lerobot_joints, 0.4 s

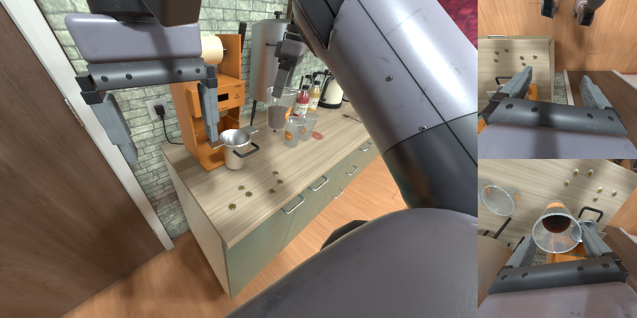R joints 129 -5 119 54 54 94 103, 539 -397 298, 13 9 -99, -59 80 0, 87. L joints 133 0 -93 76 -47 97 -101, 339 -47 322, 0 0 -100, 0 100 0, 94. Torso joints 319. Camera 135 -40 435, 69 -36 -62, -46 -89 0
{"right_j1.pos": 129.1, "right_j2.pos": -5.4, "right_j3.pos": 118.9, "right_j4.pos": 54.2, "right_j5.pos": 54.4, "right_j6.pos": 93.9, "right_j7.pos": 103.3, "right_grip.pos": 93, "left_j1.pos": 133.2, "left_j2.pos": -0.3, "left_j3.pos": -92.7, "left_j4.pos": 76.5, "left_j5.pos": -47.2, "left_j6.pos": 97.0, "left_j7.pos": -101.4, "left_grip.pos": 100, "t1.pos": 319.2}

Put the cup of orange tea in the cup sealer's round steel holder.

{"right_j1.pos": 128.4, "right_j2.pos": -13.0, "right_j3.pos": 124.0, "right_j4.pos": 51.8, "right_j5.pos": 56.2, "right_j6.pos": 94.3, "right_j7.pos": 105.9, "right_grip.pos": 90, "left_j1.pos": 133.2, "left_j2.pos": -0.3, "left_j3.pos": -92.7, "left_j4.pos": 76.6, "left_j5.pos": -47.2, "left_j6.pos": 96.9, "left_j7.pos": -101.3, "left_grip.pos": 100, "t1.pos": 319.6}
